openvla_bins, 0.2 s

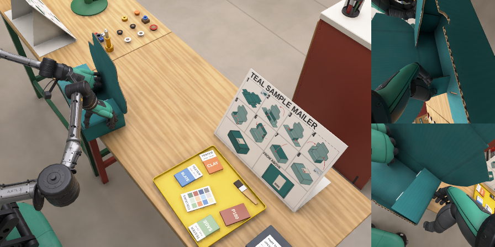R -323 1 1435, -30 70 65, 81 -18 56, 67, tips 15 8 124, 20 93 125, 4 86 125, -13 86 122, -28 89 109. L -369 -160 1611, 28 -5 96, -89 -39 24, 0, tips 10 -36 124, 19 -50 125, 5 -48 124, -12 -45 121, -26 -47 108. Base. Camera 2048, 0 -61 -79

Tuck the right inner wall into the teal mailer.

126 126 129 128 141 155 193 128 128 128 129 127 128 128 128 128 128 128 128 128 128 128 128 128 128 128 128 128 1 128 128 128 128 128 128 128 128 128 128 128 128 128 128 128 128 128 128
